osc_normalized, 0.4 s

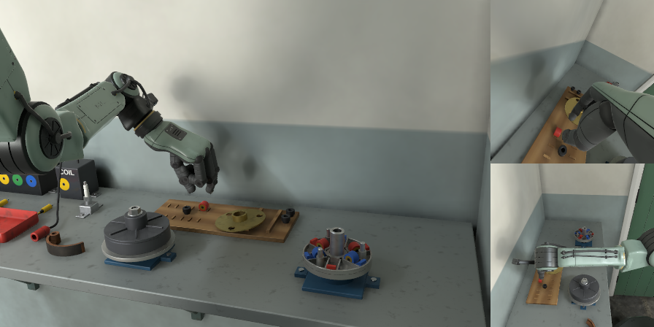R 640 -122 76, 19 -7 -98, -14 -99 5, 11, tips 19 35 149, 21 78 151, 7 52 89, -13 48 79. Base. Camera -351 -447 493, 92 20 -34, 20 -98 -5

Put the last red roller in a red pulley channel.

[0.020, 0.025, -0.003, 0.009, -0.009, -0.007, 0.81, 0.000, 0.000, 0.000, 0.000, 0.000, 0.000, 0.000, 0.000, 0.000, 0.000, 0.000, 0.000, 0.000, 0.000, 0.000]
